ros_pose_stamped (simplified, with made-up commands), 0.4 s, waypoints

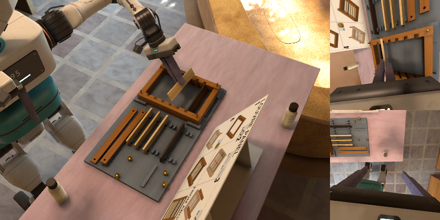R 349 -130 332, 0 0 -100, 0 -100 0, 128. L 438 437 101, 57 2 -82, -81 -14 -57, 6. Base. Camera 957 -227 1023, -41 45 -79, 77 64 -3
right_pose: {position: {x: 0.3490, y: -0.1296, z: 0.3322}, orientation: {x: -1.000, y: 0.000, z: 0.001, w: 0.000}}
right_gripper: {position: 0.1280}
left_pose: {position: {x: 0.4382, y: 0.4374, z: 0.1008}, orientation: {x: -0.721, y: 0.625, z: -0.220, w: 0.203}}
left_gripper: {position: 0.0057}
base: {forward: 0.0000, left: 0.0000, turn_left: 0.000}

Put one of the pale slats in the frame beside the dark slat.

right_pose: {position: {x: 0.3492, y: -0.1297, z: 0.3320}, orientation: {x: -1.000, y: 0.000, z: 0.000, w: 0.000}}
left_pose: {position: {x: 0.4423, y: 0.4412, z: 0.0886}, orientation: {x: -0.721, y: 0.625, z: -0.219, w: 0.204}}
left_gripper: {position: 0.0000}
base: {forward: -0.0001, left: 0.0000, turn_left: 0.000}
